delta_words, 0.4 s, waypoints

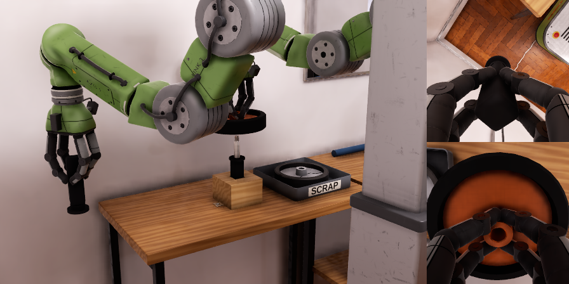R 54 296 1314, 0 100 0, -81 0 -58, 0, tips 20 -2 146, 18 8 147, -18 8 147, -18 -7 147. L -285 339 971, 0 100 0, 93 0 -38, 2, tips 18 9 146, 18 -10 146, -18 -10 146, -18 9 145. Base. Camera 1274, 0 27 96, 100 2 0

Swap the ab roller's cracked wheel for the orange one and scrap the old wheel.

R right 4 down 9 away 3 tipaway 0t498512494i500481490m500481490r500520490 L right 0 close 2t497476486i504534479m504534477r504470481 B500500500
